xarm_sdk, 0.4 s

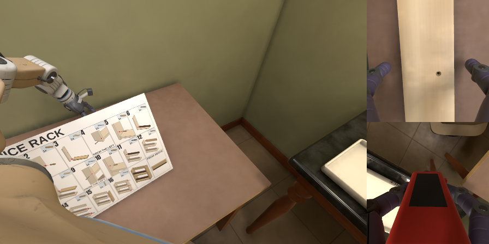R 330 -261 295, 0 0 -100, 0 100 0, 34, tips 0 -27 145, 0 24 146. L 349 662 36, 29 -17 -94, -49 -87 0, 102, tips 0 59 146, 0 -59 147. Base. Camera 87 43 618, 57 35 -74, 52 -86 0
right.set_servo_cartesian([329.6, -260.5, 294.7, -179.9, -0.1, -180.0])
right.set_gripper_position(232)
right.move_thumb(0.0, -26.9, 144.8)
right.move_index(0.0, 24.2, 145.6)
left.set_servo_cartesian([348.9, 662.4, 35.9, 180.0, -19.6, -29.6])
left.set_gripper_position(685)
left.move_thumb(0.0, 59.2, 146.1)
left.move_index(0.0, -58.9, 146.9)
base.move(0.0, 0.0, 0.0)

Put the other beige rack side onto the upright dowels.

right.set_servo_cartesian([329.5, -260.7, 295.6, -179.9, -0.1, -180.0])
right.set_gripper_position(131)
right.move_thumb(0.0, 12.3, 125.7)
right.move_index(0.0, -27.7, 108.6)
left.set_servo_cartesian([348.2, 661.9, 16.9, 179.9, -19.6, -29.6])
left.set_gripper_position(688)
left.move_thumb(0.0, 59.4, 146.1)
left.move_index(0.0, -58.6, 146.8)
